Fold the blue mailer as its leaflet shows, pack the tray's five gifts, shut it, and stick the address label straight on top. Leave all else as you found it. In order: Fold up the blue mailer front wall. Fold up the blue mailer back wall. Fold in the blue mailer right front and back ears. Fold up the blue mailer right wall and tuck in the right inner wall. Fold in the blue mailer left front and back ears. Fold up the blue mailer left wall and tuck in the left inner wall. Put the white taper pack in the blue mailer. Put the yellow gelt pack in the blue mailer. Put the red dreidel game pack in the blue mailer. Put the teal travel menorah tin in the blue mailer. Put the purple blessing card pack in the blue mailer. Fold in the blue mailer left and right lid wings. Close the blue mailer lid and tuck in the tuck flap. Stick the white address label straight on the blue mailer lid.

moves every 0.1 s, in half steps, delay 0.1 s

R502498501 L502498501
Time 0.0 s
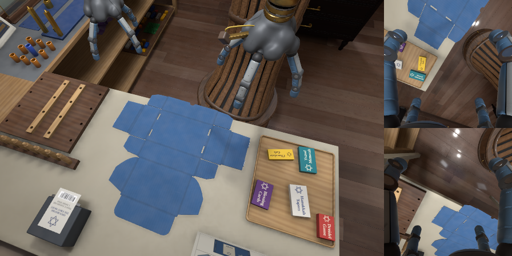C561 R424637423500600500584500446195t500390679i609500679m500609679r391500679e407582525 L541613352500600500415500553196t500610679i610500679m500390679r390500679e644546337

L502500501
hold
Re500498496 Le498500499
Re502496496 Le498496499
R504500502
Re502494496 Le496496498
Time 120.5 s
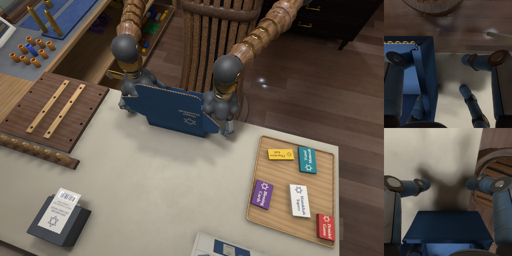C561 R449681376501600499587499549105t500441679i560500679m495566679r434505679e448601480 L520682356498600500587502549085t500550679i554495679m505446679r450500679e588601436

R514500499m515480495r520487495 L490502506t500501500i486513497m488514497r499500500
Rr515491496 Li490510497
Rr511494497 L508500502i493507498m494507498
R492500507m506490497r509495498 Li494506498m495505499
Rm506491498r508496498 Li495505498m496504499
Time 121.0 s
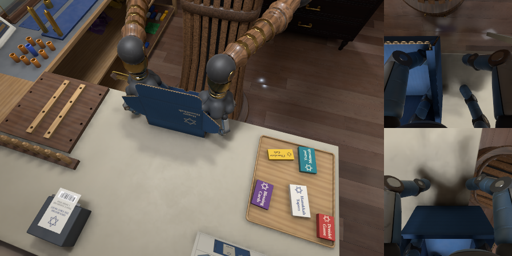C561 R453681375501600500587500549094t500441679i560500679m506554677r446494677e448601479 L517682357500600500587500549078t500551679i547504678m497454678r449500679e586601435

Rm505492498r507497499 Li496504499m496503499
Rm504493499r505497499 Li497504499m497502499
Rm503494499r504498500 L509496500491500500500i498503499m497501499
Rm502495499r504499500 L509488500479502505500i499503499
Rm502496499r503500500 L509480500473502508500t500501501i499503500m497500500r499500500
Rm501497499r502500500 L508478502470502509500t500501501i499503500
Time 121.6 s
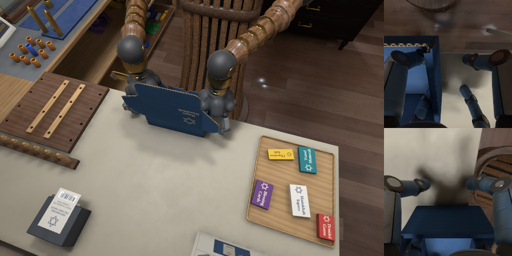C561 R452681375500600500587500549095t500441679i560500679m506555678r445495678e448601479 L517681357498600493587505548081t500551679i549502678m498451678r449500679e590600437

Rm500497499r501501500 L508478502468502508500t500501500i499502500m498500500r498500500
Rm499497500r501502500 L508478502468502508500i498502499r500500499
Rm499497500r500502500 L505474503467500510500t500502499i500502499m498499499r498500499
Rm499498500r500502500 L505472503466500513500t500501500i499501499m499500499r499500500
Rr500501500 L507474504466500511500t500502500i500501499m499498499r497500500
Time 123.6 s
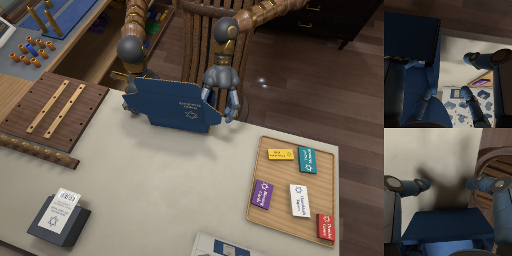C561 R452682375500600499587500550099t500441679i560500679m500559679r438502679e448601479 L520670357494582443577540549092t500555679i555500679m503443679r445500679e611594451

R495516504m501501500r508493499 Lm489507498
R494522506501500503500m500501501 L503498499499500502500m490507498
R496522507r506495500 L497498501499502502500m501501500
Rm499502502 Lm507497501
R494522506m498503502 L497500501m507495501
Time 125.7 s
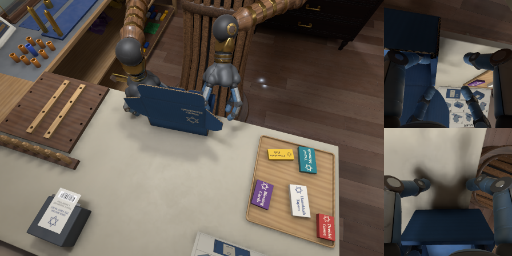C561 R452683375503600499586498551099t500441679i559501679m501559679r441499679e448601479 L522669359497582442573541555090t500555679i555500679m500446679r445500679e611593452

L498508495516502500500
Rr501500501 L499510493519504499500
Ri501499500 L500514491522504498500
L503520490525504496500
Ri502499500r502501501 L506522489522504494500m502503501
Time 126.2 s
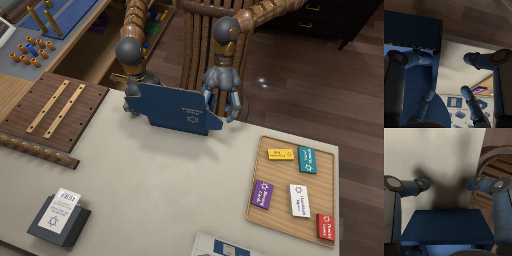C561 R452683376503600499586498551098t500441679i558500679m500559679r440499679e449601479 L521670359496588453574534558092t500555679i555500679m498443678r445500679e607595450

Rm495508502 L506522489517502493500m503504502
L507524492515500494500m504504503
Ri502500500 Lm505503503
Lm506503504
Rm495509502 Lm507502504
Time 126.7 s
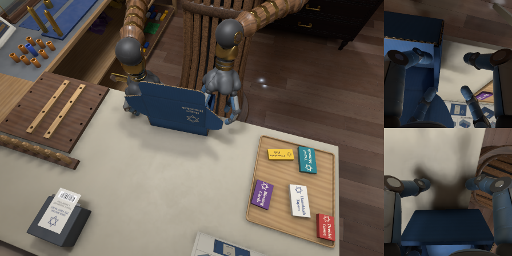C561 R452683376503600499586498551099t500441679i559500679m500559679r440499679e449601479 L520670358493592461576530558090t500555679i555500679m497445676r445500679e605596449

Rr503501501
Lm508502504
Rm496509502 L509526496m508502504
Rr503502501 L511518501497496489500m509502504
L510510508482494490500m509502504e515496501
L504502509479494493500
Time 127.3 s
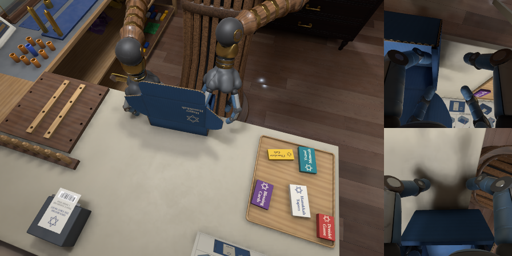C561 R452683375503600499586498551099t500441679i561500679m500560679r440500679e449601479 L521670358494589455575533557092t500555679i555500679m500443680r445500679e607595450

Ri499499500m497505502r502501501 L500496509480498496500m505506500
R505514503498500508500m497503501r501500500 L496492507483502498500m502504499
R512504500495496509500t500501500m498501501 L493492508488504500500m495500498
R514494496492494507500i498500500m498500501 L491496504495510502500m494498498
R515486493490494506500 L485502503500518500500m494498498
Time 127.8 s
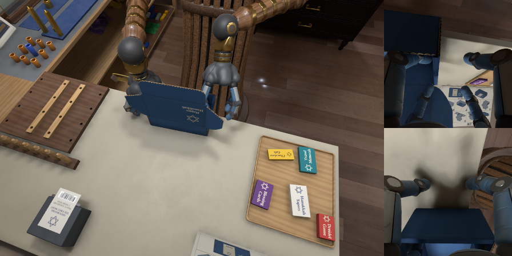C561 R453683375501600497585501553099t500441679i560499679m501559679r441500679e448601480 L520669359495581441576541550088t500555679i555500679m504447680r445500679e612593452

R514488496493496505500 L486508501507518499500
R507494499m501499500 L492510498512512500500
L496512495516508500500
R499500502 L497516494522504498500i500500499
L498516495526500494500
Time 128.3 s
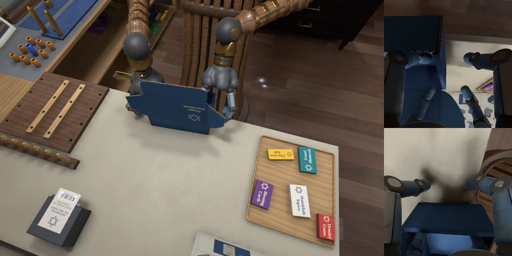C561 R455681374499600493583505555098t500441679i559500679m500559679r441500679e447601482 L517671359489586451582536545090t500555679i555500679m500446679r445500679e612594449

Ri499500500m500499499 L497516496530498491500t500499500r501500500
R499498497490500501500 L497522496530498491500
R498494495479500505500e472492535 L499528493529498493500
R499494490479500505500 L499522490523500496500i500500501
R498494483487502502500 L496512486513502498500
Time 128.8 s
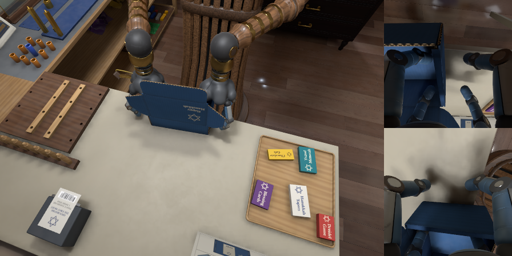C561 R455680372496599484583512554097t500442679i558500679m500558679r441500679e444600486 L517678358495597476583518553089t500554679i554500678m500446679r446500679e600598443

R494498469493504501500 L494506469506504497500
R493500455497506501500 L491502450503506499500i499500500
R489500449500506500500 L485500435500508500500
R489498449500508500500 L485500428498508499500
R493496462500510500500 L486498438498506499500
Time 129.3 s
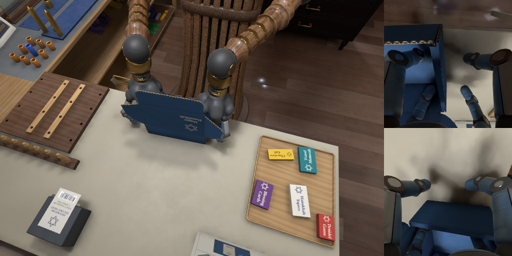C561 R452679361495598480586514550097t500442679i558500679m500558678r442501679e448601480 L514679345495598481586514549089t500554679i554500679m500446679r446500679e588600437

R497490480500510500500t500502500i498500500m500499500r502499500 L491496458500504500500t500498500i498500500m500502500r501500500
R504458497501510498500i497500500m500497500r503499500 L493470485500504500500i496500499m500504499r503500499
R509420509504510497500t500507499i489500498m500490498r511500498 L493436505500502500500t500493499i489500498m500511498r510500498
R510410515508510498500t500503500i497500500m500497500r503500500 L496416516503500499500t500486496i479500494m500521494r521500494
R509418516511512497500t500504499i494500499m500495499r506500499 L498410520506498497500t500480493i473500490m500527490r527500491
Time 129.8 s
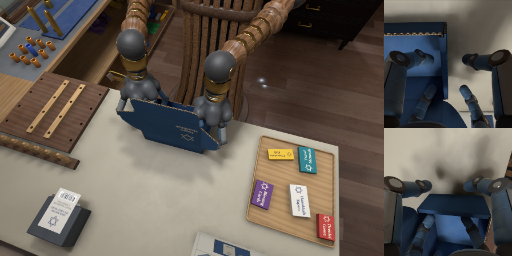C561 R452667358495598483590512541088t500446678i552500678m500553678r447500678e451601474 L511670338494598482588514546078t500549678i548500678m500452678r452500677e579601433

R500438516513518493500t500510498i487500497m500488498r513500497 L501422519512498495500t500500501i502500502m500498502r497500502
R489460517513522493500t500503501i499500501m500498501r502500501 L504444518520500493500t500506503i508500504m500492504r491500504
R479470518515528494500t500502500i497500500m500497500r503500500 L502470513517500493500t500501502i502500503m500498503r498500503
R475476521515532494500t500497501i505500502m500503502r496500502 L499488506508500498500t500503501i503500502m500497502r497500502
R471478523512534495500t500500501r498500501 Lt500496499i494500499m500506499r506500499
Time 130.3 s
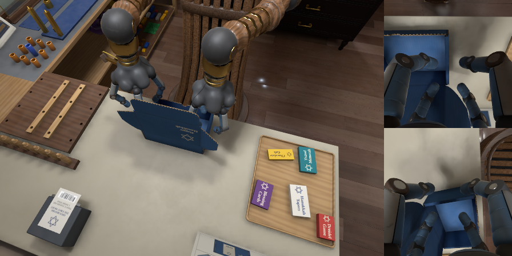C561 R450654363498600494598503522077t500451678i547500678m500548678r453500678e453601470 L512655342498600493588505547061t500542677i539500677m500461677r460500677e574601431

R470478525509534496500t500500501i500500501r500500501 Lt500503502i506500502m500494502r495500502
R470480525505534498500t500501500i497500500m500498500r502500500
R471482523502532501500t500506498i490500498m500490498r510500498
R470484522500532500500t500504500i498500500m500497500r502500500
R467484523500534500500t500506499i493500498m500493498r507500498
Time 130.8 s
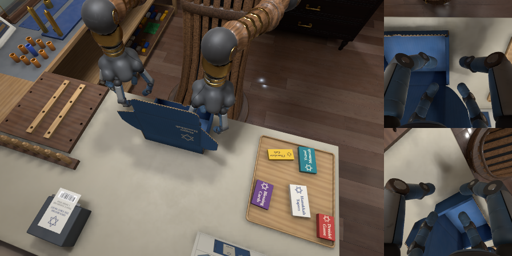C561 R442649369500600499599500490071t500454678i543500678m500544678r457500678e453601470 L512654343498600493588505547067t500544679i543500679m500457678r457500679e574601430

R467486523500536500500t500499501i501500501m500501501r498500501
R467488523500536500500t500501500i498500500m500498500r502500500
R477492517502522501500t500506498i491500497m500491497r509500497
R492496507502508501500t500501500i500501500m500499500r501500500
Ri503500501m500503501r497500501
